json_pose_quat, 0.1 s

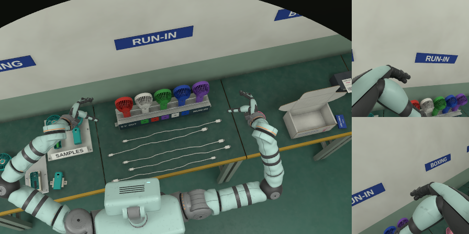R 350 -470 652, 61 60 -51, 68 -73 -4, 81, tips 13 -10 103, 18 89 104, 3 90 105. L 463 93 597, 8 -80 -59, -99 -12 2, 81, tips 13 10 103, 18 -89 104, 3 -89 105. Base. Camera -197 -74 1894, 39 -11 -91, -22 -97 2
{"right": {"position": [0.350, -0.470, 0.652], "rotation": [0.198, -0.812, -0.310, -0.454], "gripper": 0.081, "thumb": [0.013, -0.010, 0.103], "index": [0.018, 0.089, 0.104], "middle": [0.003, 0.090, 0.105]}, "left": {"position": [0.463, 0.093, 0.597], "rotation": [0.306, 0.669, -0.590, 0.332], "gripper": 0.081, "thumb": [0.013, 0.010, 0.103], "index": [0.018, -0.089, 0.104], "middle": [0.003, -0.089, 0.105]}, "base": [0.000, 0.000, 0.000]}

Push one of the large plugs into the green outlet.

{"right": {"position": [0.347, -0.468, 0.654], "rotation": [0.198, -0.811, -0.310, -0.454]}, "left": {"position": [0.460, 0.095, 0.599], "rotation": [0.306, 0.669, -0.591, 0.332]}, "base": [0.017, -0.012, 0.010]}
